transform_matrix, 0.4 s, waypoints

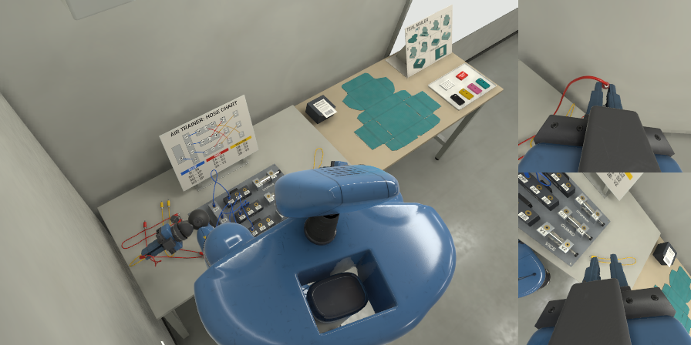R 434 -279 255, 60 30 -74, 79 -37 50, 22. L 294 476 280, -17 93 -33, 58 36 73, 12. Base. Camera -262 286 1586, 49 -20 -85, -32 -95 4
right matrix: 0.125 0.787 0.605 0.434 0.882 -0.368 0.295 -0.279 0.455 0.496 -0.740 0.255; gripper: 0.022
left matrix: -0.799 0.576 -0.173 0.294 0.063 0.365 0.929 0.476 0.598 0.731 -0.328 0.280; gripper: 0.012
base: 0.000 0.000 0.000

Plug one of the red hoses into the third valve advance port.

right matrix: 0.125 0.786 0.605 0.434 0.882 -0.368 0.296 -0.279 0.455 0.496 -0.739 0.256
left matrix: -0.757 0.563 -0.331 0.250 -0.220 0.257 0.941 0.470 0.615 0.785 -0.071 0.330; gripper: 0.000
base: 0.000 0.000 -0.001
